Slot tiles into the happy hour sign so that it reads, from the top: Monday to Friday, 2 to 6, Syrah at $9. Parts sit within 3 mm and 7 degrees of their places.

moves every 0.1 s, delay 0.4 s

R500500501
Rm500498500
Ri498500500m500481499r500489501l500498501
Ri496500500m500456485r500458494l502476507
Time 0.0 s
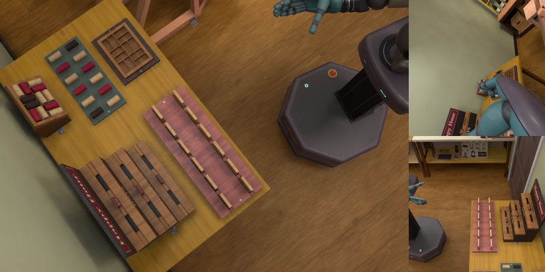C579 R560749375430494429430523567096t515488623i521606624m504606625r487607622l472604602e680697363

Ri495500500m502445462r502437467l506446496
Rm502458456r503449447l507439468
Ri498500500m502482468r502476456l505461455
Rr501496479l501489465
Rm500499494l500501483
Rm500500496r500500498
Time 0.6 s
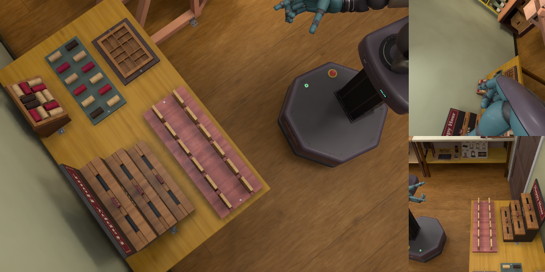C579 R560749375430494429430523567076t515488623i517605624m505553600r488551603l476563606e680697363

Rr500501496l501500497 B504500500
B514500500
Rr500500498 B528500500
Rr500500499 B542500500
B554500500
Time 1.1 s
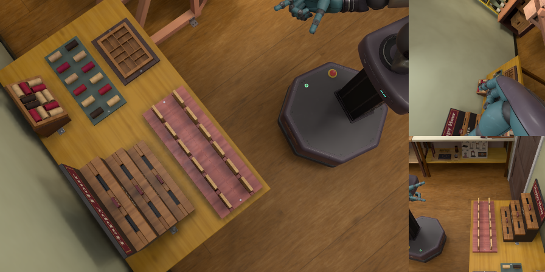C579 R560749375430494429430523567072t515488623i516605624m506544575r490539569l478539561e680697363

B561500500
B564500500
B563500500
B559500500
B551500500
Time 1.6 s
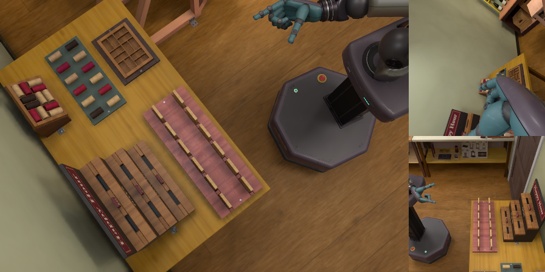C579 R543749367430494429430523567072t515488623i516605624m506544575r490540566l479539560e666697356

B541500500
B528500500
B514500500
hold
hold
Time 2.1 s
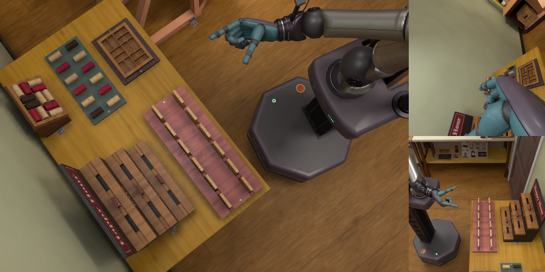C579 R514749354430494429430523567072t515488623i516605624m506544575r490540566l479539560e637697343

hold
hold
hold
hold
hold
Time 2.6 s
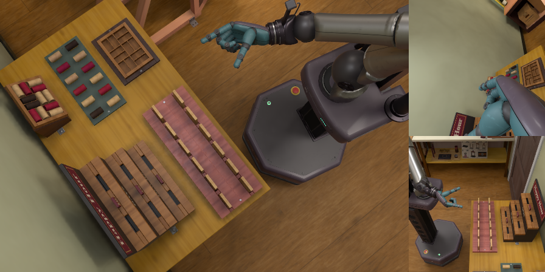C579 R511749352430494429430523567072t515488623i516605624m506544575r490540566l479539560e631697339

hold
R499506500t500508502i500493502
R497513499500499499500t500512501i500489501
R494524497503497496500t500511501i500488501
R491530496506493492500t500511500i500488500
R490531496509489488500t500505500i500499500
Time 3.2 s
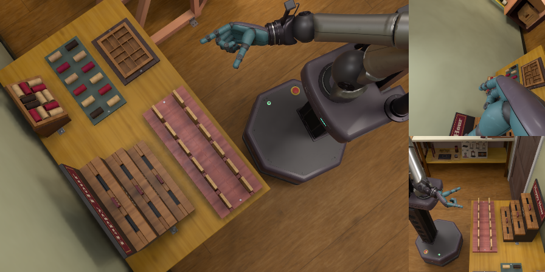C579 R510749352430494429430523567072t515488623i516605624m506544575r490540566l479539560e630697340

R490529496510487485500t500506500i500494500m500500499r500500499l500500499
R491525497511486484500
R492524498512486484500t500504500
R492522498513486485500t500504500i500496500
R492522498514486485500t500511500i500490500m500500498r500501498l500500498
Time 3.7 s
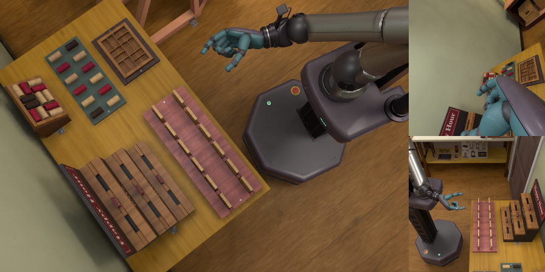C579 R507759350436504423427525563049t515504625i516591626m506544575r490540566l479539560e620694344

R491521497514486485500t500502500i500497500m500500501r500500501l500500501
R491521497514486485500t500498500i500503500r500500501l500500501
R491522496514486486500
R492523496515486486500
R491524496515486487500
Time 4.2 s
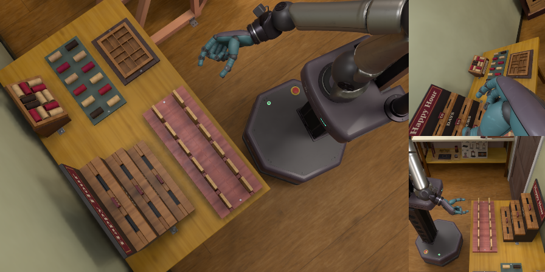C579 R505769349455530416422532553035t515513625i516580625m506544573r490540565l479539558e612693348

R491524496516486488500
R491527495516486489500
R490529493517487490500
R490534492518488491500
R489539491519489493500
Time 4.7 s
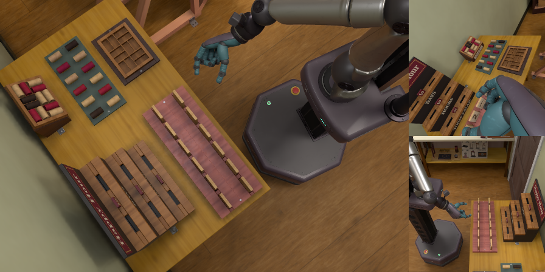C579 R502778347478551417419538545041t515509625i516585625m506544575r490540566l479539560e605693351

R488546490520493497500
R488552489520498502500
R489554488518505507500
R491553489515510511500
R494549491511515513500
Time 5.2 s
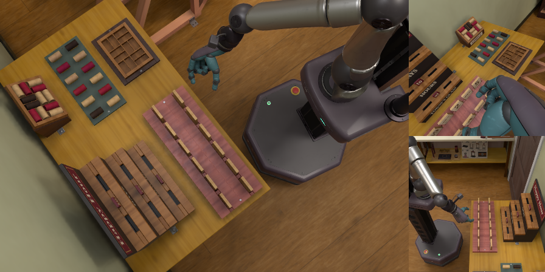C579 R499792345501571430417540539041t515509625i516585625m506544575r490540566l479539560e593694355

R496545494508518514500e463517538
R497541496505520514500e457524543
R496538495503520515500e449530536
R495538493502521515500e440538526
R495540492501520515500e434546515
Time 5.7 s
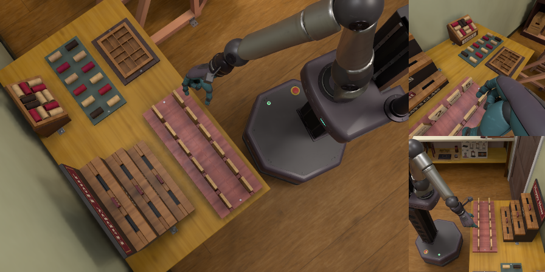C579 R493815341488585449418520554041t515508625i516585625m506544575r490540566l479539560e577699360

R496542493500517512500
R496542494500511509500
R497535496500506505500
R498526498
hold
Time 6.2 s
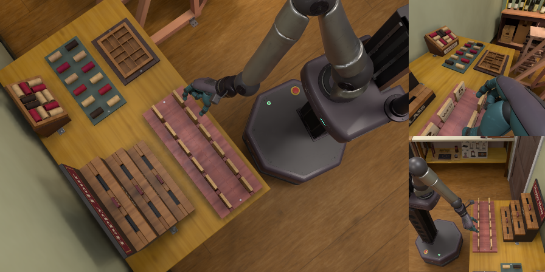C579 R490830339462583459432505573041t515508625i516585625m506544575r490540566l479539560e559710370

R500506500
hold
hold
hold
hold
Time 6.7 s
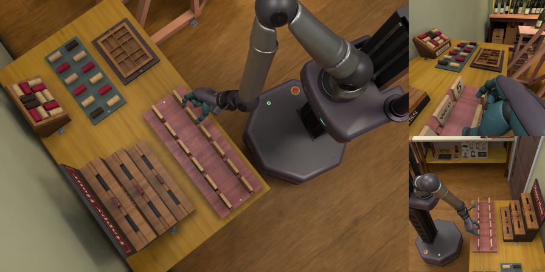C579 R489843337452580464440500580041t515508625i516585625m506544575r490540566l479539560e543724371

hold
R501499501
R502499501
hold
hold
R501499501
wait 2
R501503502500501500500
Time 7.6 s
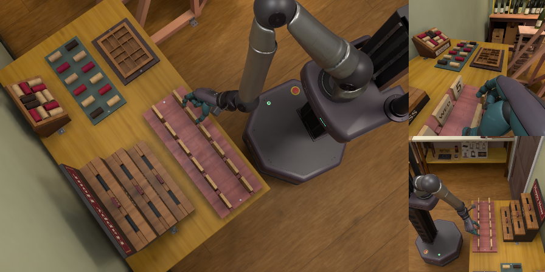C579 R489844337452580464440500580041t515508625i516585625m506544575r490540566l479539560e543725371

R502508503
R502514504
R502518504
R501518503
R501517501
R501512500
R501508500t500504500i500495500
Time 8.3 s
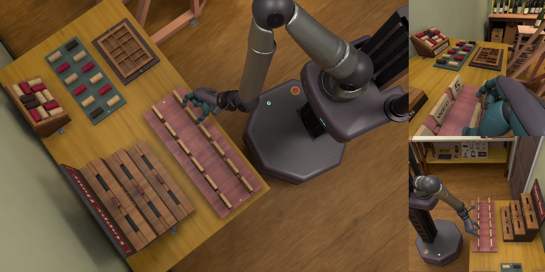C579 R489846338452580464440500580041t515508625i516585625m506544575r490540566l479539560e541727371

hold
R501502501t500504500
Rt500499500i500499500
Rt500506500i500493500m500500499r500500499l500500499
R501495500t500513499i500487499m500500497r500500497l501500497
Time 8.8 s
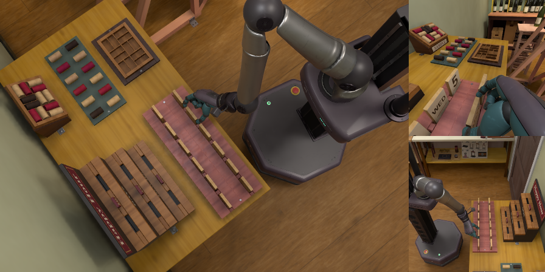C579 R489852339452580464440500580040t515509625i516584625m506544575r490540566l479539560e537733372

R501487500t500518498i501483498
R501475499m500500497r500500497e517477501
R500463499t501519497i502482497m500500497r500500497l501500498
R498449495m500500497l501500498
R496440490m500500497r500500497l500500498
R493435481m500500497r500500497l500500498
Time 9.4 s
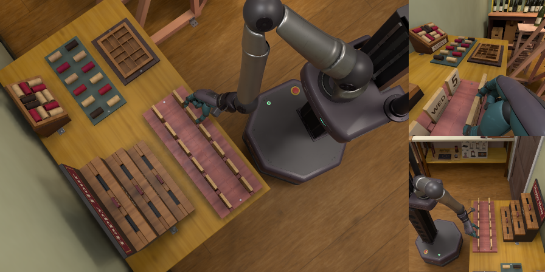C579 R489851339452580464440500580035t515512625i515580626m506544572r490540564l479539557e537732372

R489435473
R485439464m500500497r500501497l500501498e541465474
R482444457
R480451451m501500497l500501498
R478456447
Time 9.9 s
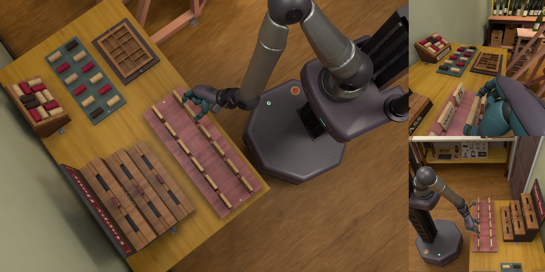C579 R488832336452580464440500580035t515512624i515580625m506544568r490540560l479539554e552715368

R476462444m500501498r499501499l500501499
R475466442
R474471440
R474475438t502518498r500502499
R473479437e470521477
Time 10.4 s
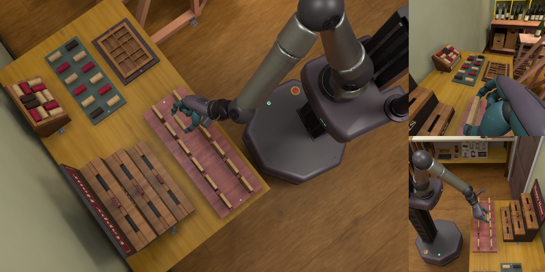C579 R480810319452580464440500580035t515512624i515580625m507544564r490541557l479541552e564705358

R472482437
R472485436
R472487436
R471490436
R471492436
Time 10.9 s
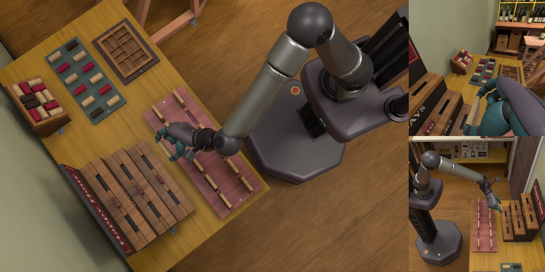C579 R469799295452580464440500580035t515512624i515580625m506545563r490543556l478541551e557709349

R471495437
R471497438
R474499445
R477501454
R483502467
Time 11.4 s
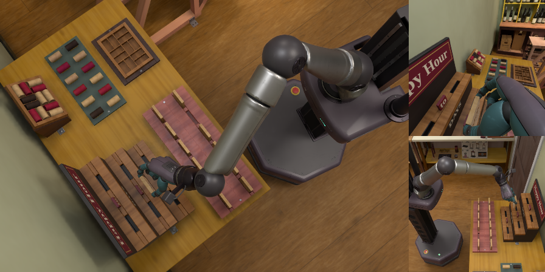C579 R457794269452580464440500580035t515512624i515580625m506545563r490543556l478541551e545721335

R488503479
R493502489499500501500
hold
hold
hold
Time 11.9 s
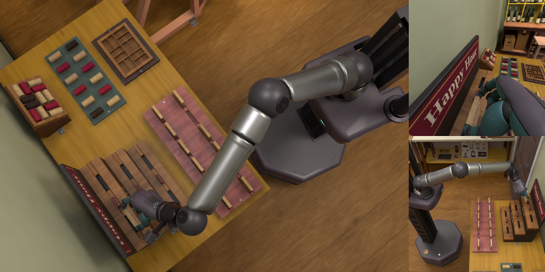C579 R446794247452580464440500580035t515512624i515580625m506545563r490543556l478541551e539738316

hold
hold
R501499502
R501499503
hold
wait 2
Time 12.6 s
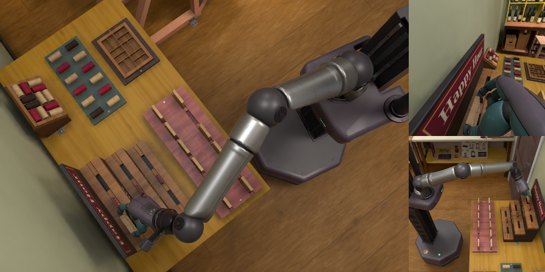C579 R444795244452580464440500580035t515512624i515580625m506545563r490543556l478541551e538742313

hold
R501501502
R500504502
R500508502
R500511502
R501514501
R501515502
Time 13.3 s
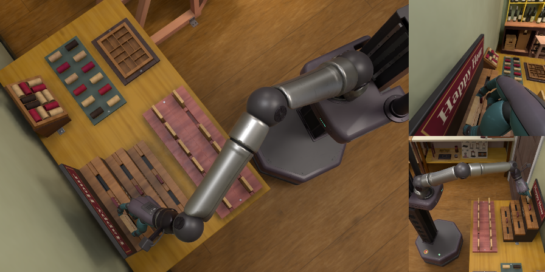C579 R444795244452580464440500580035t515512624i515580625m506545563r490543556l478541551e538741313

R501514502
R501510502
R500506502
hold
hold
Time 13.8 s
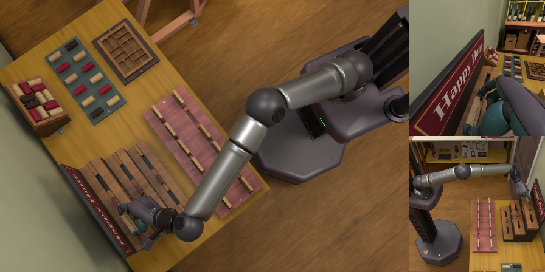C579 R444800244452580464440500580035t515512624i515580625m506545563r490543556l478541551e537743313

Rt500519497
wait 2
R501500501t500509499i501491499
R501498501t501500500i500500501
R503494503t500498500i500502500
R507490506t500496500i500504500
R517491510
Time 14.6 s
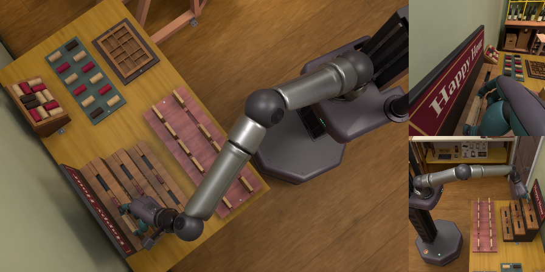C579 R444802244452580464440500580036t516511624i516580625m506545563r490543556l478541551e537744313

R528495514
R542509516t499500500i500502500m500499505r500499502l501498502
R552522517i499501500m500498507r500498506l501498505
R558532517m500498508r500498504l501498505
R560537516m500500506r500497504l500499503
R561539515m500501504r500498504l500500502
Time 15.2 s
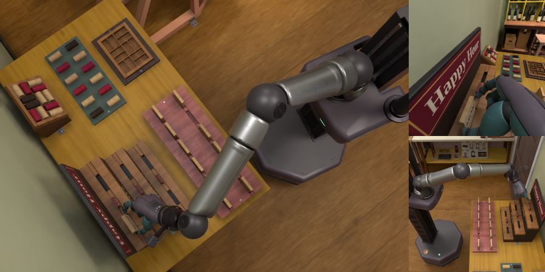C579 R448800246452580464440500580042t516508624i516584626m506545563r490543556l478541551e538739316

R562541515m500501503l500500502
R562541515
R561541515r500501502l500500502
R560542515
R560542514
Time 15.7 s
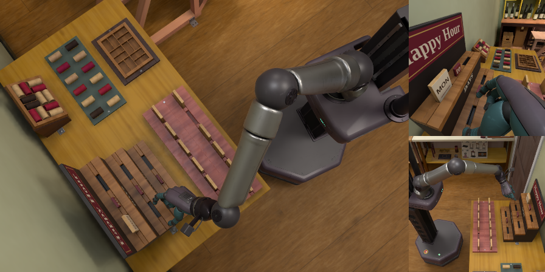C579 R470812252451579464440500580041t515508624i515585626m506543572r490539562l479539556e543729321

R560543513
R558542513
R552538512e499518479
R544533511e498519481
R532525508
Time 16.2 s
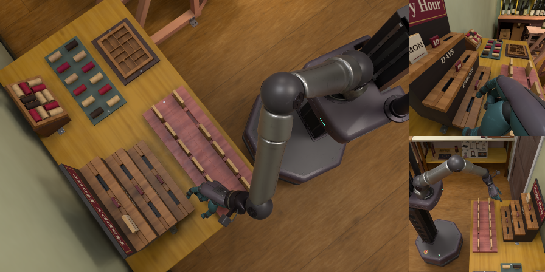C579 R495829257451579464440500580041t515508624i515585626m506544574r490540565l478539559e545728317

R522517506
R512509503
R506504502
R502501502
hold
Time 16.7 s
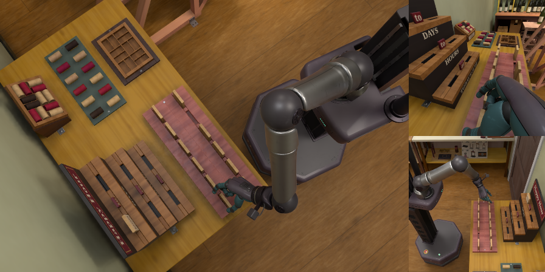C579 R515844261452580464440500580041t515508624i515585626m506544574r490540566l478539559e545734309

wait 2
R500504501
R500509501
R500513501
R500514501
R500511501
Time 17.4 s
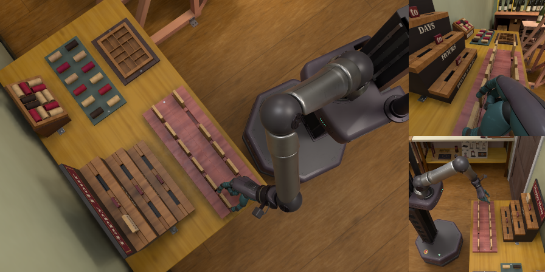C579 R518847262452580464440500580041t515508624i515585626m506544574r490540566l478539559e545736307

R500508500t500505500i500496500
R500505501
Rt500505500i500496500
R501501501t500499500i500499500
R501499501t500506500i500493500m500500499
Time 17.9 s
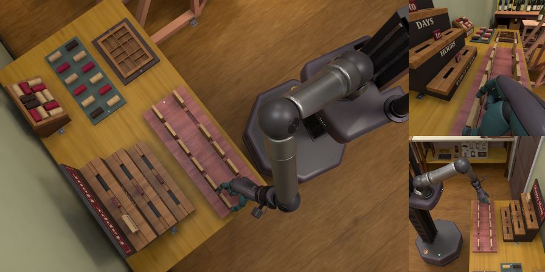C579 R517851262452580464440500580041t515508624i515585626m506544574r490540566l478539559e544740305

R501494501t500513499i501487499m500500497r500500497l501501498
R500486501t501518498i502483498
R499473501m500500497r500500497l501501497
R498460502t502519497i502482497m500500497r500500497
R494446502m500500497l500500498
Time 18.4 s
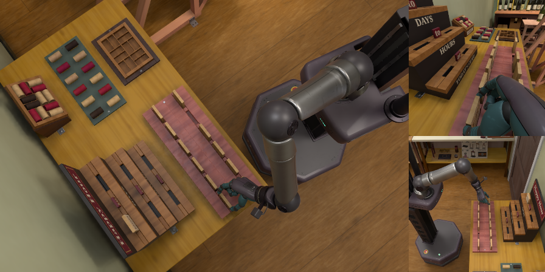C579 R518853262452580464440500580036t515511624i515581626m506544574r490540565l478539559e544741305

R488437504m500500497r500500497l500500498
R479433505t501518498m500500497r500500497l500500498
R470434506
R460438507m500500497r500501498l500501498
R453443509
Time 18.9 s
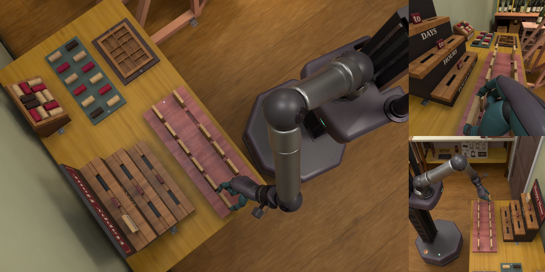C579 R516839262452580464440500580034t515513624i516580626m506544569r490540561l479540555e546732310

R446449510e504483533
R441455511m500501498r499501499l500501498
R436461512
R434466512500499501500
R432471512i501482497r500501499
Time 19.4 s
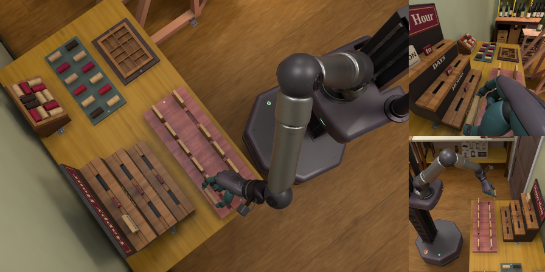C579 R500812264452580464440500580035t515512624i516580625m506544564r490541558l478541552e554715327

R430475512
R429479512
R428483513
R427486513
R427489512
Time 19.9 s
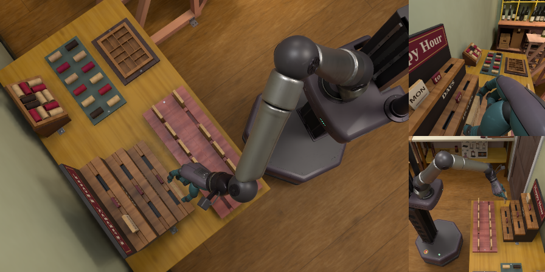C579 R476800268452580464440500580035t515512624i515580625m506545563r490542556l478542551e551715334

R427493511
R429496511
R436499509
R445501507
R460503504
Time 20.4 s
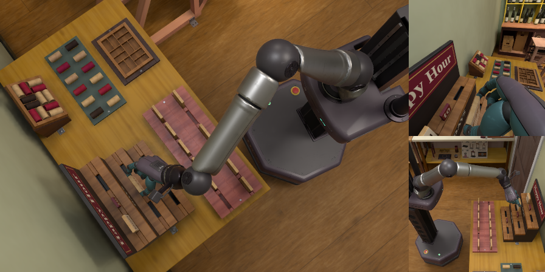C579 R447794272452580464440500580035t515512624i515580625m506545563r490542556l478542551e543723336

R473504501
R486503500
hold
hold
hold
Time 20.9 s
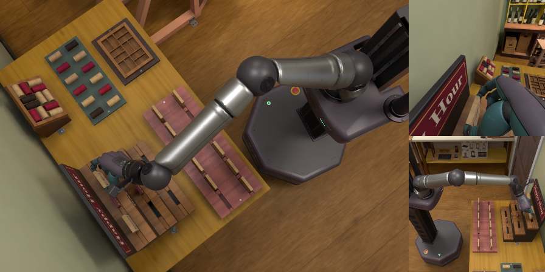C579 R423794275452580464440500580035t515512624i515580625m506545563r490542556l478542551e532738332

hold
R501502501500501500500
R501505501
R501509501
R501511501
R502514501
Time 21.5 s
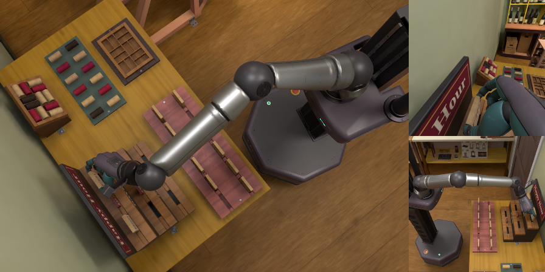C579 R421795275452580464440500580035t515512624i515580625m506545563r490542556l478542551e531742330

R502515501
R501514501
R501511501
R501507501500500499500
hold
